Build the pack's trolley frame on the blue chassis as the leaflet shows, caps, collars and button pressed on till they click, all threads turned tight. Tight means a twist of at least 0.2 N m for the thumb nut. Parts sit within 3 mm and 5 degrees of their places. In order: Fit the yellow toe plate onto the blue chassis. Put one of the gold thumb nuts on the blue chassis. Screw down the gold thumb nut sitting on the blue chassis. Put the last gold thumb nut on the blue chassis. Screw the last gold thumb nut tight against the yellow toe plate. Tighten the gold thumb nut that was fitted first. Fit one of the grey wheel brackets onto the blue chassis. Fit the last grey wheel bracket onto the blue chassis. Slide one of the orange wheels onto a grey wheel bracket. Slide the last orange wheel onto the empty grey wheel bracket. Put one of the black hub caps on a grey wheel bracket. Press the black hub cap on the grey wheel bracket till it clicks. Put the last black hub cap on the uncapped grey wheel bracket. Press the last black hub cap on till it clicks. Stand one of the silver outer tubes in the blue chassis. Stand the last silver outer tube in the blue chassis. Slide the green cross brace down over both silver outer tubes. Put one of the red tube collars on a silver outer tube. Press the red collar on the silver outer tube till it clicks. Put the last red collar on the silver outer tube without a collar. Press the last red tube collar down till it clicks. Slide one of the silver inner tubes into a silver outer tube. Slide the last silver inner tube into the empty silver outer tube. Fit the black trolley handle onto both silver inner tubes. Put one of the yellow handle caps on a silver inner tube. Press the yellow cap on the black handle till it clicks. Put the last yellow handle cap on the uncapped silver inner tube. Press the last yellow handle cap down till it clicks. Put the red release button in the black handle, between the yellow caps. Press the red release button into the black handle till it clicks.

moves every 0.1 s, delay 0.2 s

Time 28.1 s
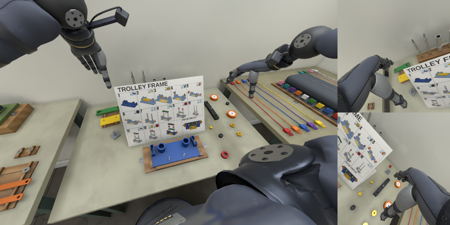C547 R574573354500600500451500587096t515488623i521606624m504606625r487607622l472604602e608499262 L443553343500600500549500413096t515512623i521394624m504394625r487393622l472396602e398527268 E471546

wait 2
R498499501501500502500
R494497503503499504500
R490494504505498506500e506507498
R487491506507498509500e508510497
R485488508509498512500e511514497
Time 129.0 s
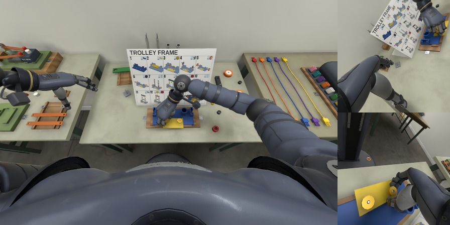C563 R496642310500600501427501432030t515524624i523569625m506570625r491540563l478540557e582595301 L411598316500600500436500423096t515512623i521394624m504394625r487393622l472396602e360547227 E500563

R501500500500474500500i500498499m500498499
R501500500500496500500t501512496i499494498m500495497r500500498l501500498
R500500500500516499500t502520493i499491497m500491496r500500497
R500500500500534500500t502522492i499490497m500490496l501500497
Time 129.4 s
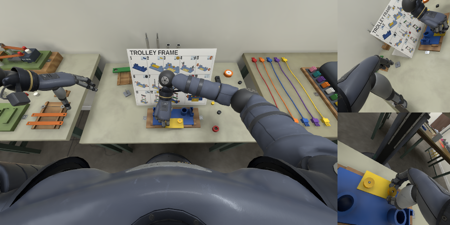C563 R496642310500600500488500401021t515528625i524564626m506564626r490540566l478539560e569591307 L411598316500600500436500423096t515512623i521394624m504394625r487393622l472396602e361547227 E500563

R500500500500546500500i498490496m500489495r500500497e538509482
R500500500500552500500t502522492i498488496m499487495r500500497l501500498
R500500500500553500500l501500498
R500499501500553500500r500500497l500500498
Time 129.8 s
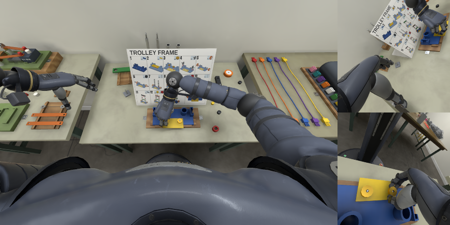C563 R496642310500600500446500416018t515531624i524563625m506564625r490540563l479540557e578594303 L411598316500600500436500423096t515512623i521394624m504394625r487393622l472396602e360547227 E500563

R500500501500552500500i498489497l500500498
R500500501501552500500t501521493m500489496r500501497l500500498
R500500501501552500500t501519493i498490497l500501498
R500500501500553500500t501518494i498491497m500490496r500501498l500501498e498528467
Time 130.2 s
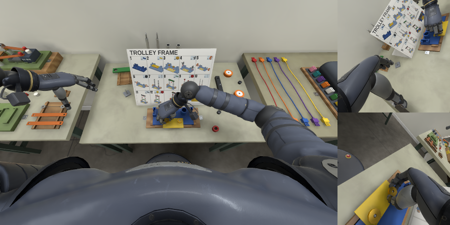C563 R496643310501600500402501479017t516531624i524562625m506564625r490540560l479540554e593599292 L411598316500600500436500423096t515512623i521394624m504394625r487393622l472396602e360547227 E500563

R500500501500551500500t500513496i499494498m500493497
R501500501501541500500t500505499i500498499m500498499r500500501l500499500
R501500501501528500500t500499500i500501500m500501500l500499501
R501500502500515499500t501498500i500502500m499502500
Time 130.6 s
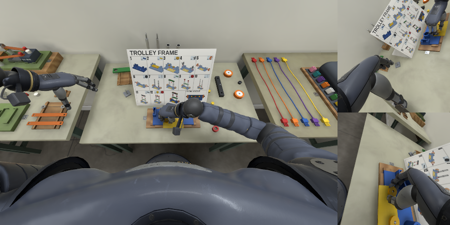C563 R496643309500600499415501553018t515530624i524562625m506564625r490541557l478541552e593610278 L411598316500600500436500423096t515512623i521394624m504394625r487393622l472396602e360547227 E500563

R501501503500506499500t502497500i500504500m499503500
Rt501496500i500505500m499504499
Rt500496500i500505500m499505499r500500502l501500503
R502502503499499499500m499506500r500500504
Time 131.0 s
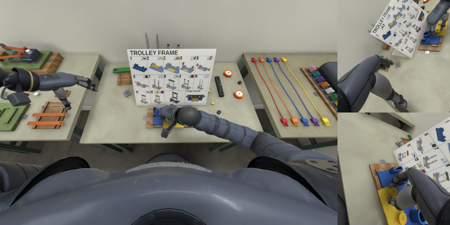C563 R496642309499600500432500573021t515529624i524564625m507566626r490541558l478540553e589615274 L411598316500600500436500423096t515512623i521394624m504394625r487393622l472396602e361547227 E500563

R501502503499491499500m498506500l501499503
R501502504499480499500m498506500r500500504l501499503
R500502504499465499500m499507501r500500502l500499502
R499501503499453499500m499508501r500500502l500500502
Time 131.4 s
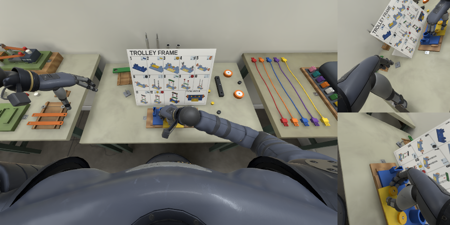C563 R496642309500600501428499570029t515525624i524569625m506567625r490541562l479539556e590614274 L411598316500600500436500423096t515512623i521394624m504394625r487393622l472396602e360547227 E500563

R499500502499448500500m500502501r500500502
R500499501499447500500m501497500
R501499501499447501500m501496500l500500501e486479532
R500499501499446501500m501497500
